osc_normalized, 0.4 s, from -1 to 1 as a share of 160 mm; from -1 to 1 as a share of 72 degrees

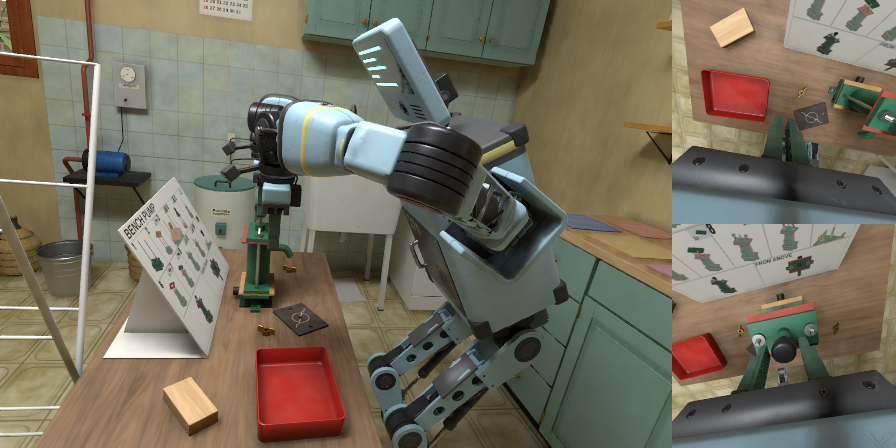R 520 -12 247, 0 0 -100, 0 -100 0, 41. L 494 207 248, 0 -1 -100, -1 -100 1, 6. Base. Camera 512 928 537, -18 -93 -32, -98 15 11

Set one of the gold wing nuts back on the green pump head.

[-0.091, -0.210, 0.201, 0.000, 0.000, 0.000, 0.09, 0.002, -0.301, -0.532, -0.002, -0.001, 0.001, 0.49, 0.000, 0.000, 0.000]
